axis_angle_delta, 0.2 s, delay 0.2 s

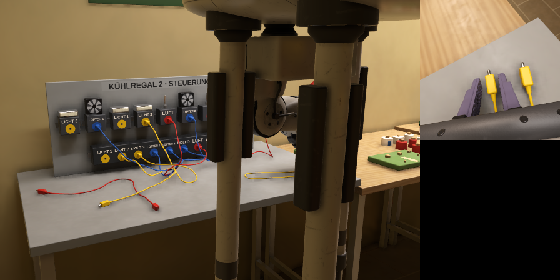R 609 -559 17, -19 -60 -78, -95 30 1, 28. Base. Camera -566 554 508, 86 -45 -24, -46 -89 0

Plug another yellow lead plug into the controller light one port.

position: 0.0 0.0 0.0; gripper: 0.0
base: 0.0 0.0 0.0
